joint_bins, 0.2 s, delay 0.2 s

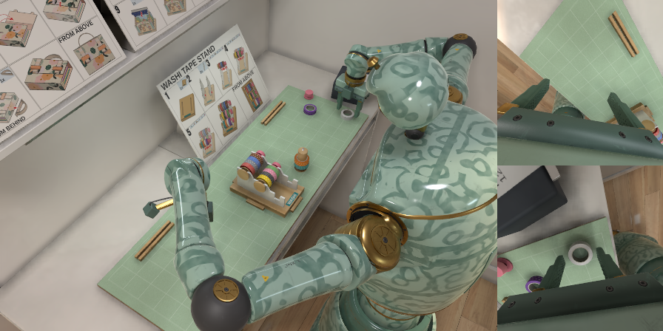R joints 90 91 -94 115 -123 91 -86, 380 -462 42, 0 0 -100, -99 11 0, 60. L joints 133 64 -118 116 -110 104 -131, 447 320 177, -1 0 -100, 57 -82 -1, 110. Torso joints 251. Base. Camera 36 753 1048, 36 -58 -73, -85 -53 0

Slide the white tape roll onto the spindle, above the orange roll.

127 128 128 128 128 127 129 138 128 128 128 128 128 128 128 255 128 128 128 128
